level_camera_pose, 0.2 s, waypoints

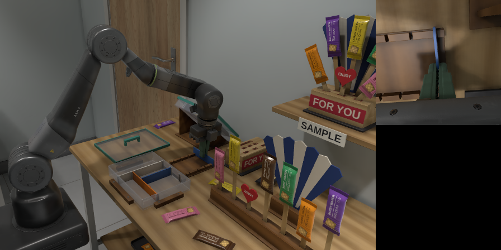R 63 593 1070, -5 100 8, 80 0 60, 2. Base. Camera 628, 0 41 91, 100 -1 0
R516648518495600508580500560002 B500500500

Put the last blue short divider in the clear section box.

R514637516495600508580500560000
